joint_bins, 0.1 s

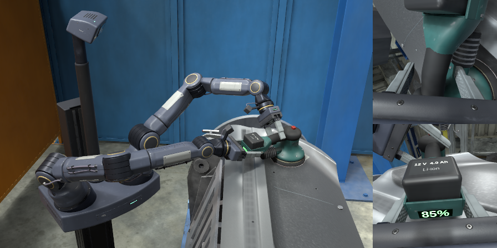R joints -28 78 56 56 114 -14 7, 479 437 1197, 23 94 -26, 96 -26 -9, 74. L joints 88 37 86 68 -33 62 52, 514 545 1215, 68 -18 -71, -68 20 -70, 66. Torso joints 592. Camera 1346 -565 1963, -70 55 -45, 62 78 -1

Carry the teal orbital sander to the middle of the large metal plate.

128 128 128 128 128 128 128 138 128 128 128 128 128 128 128 60 128
